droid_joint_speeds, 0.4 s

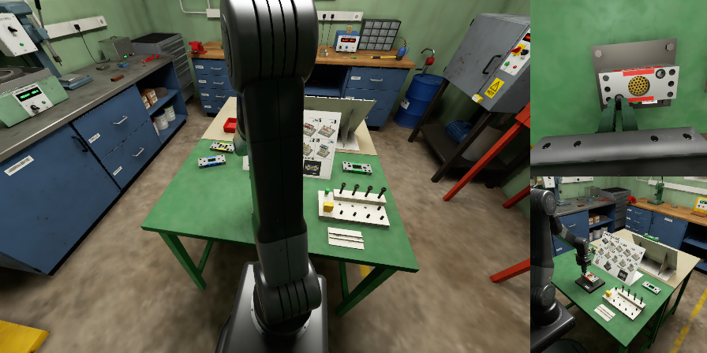R joints -27 27 109 0 44 25, 413 105 962, -1 0 -100, 2 -100 0, 8. Torso joints 493. Base. Camera -88 16 1538, 70 13 -70, 18 -98 0

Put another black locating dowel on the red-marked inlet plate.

[0.01, 0.01, 0.00, 0.00, 0.00, -0.01, 1.00, 0.000, 0.000, 0.000, 0.000]
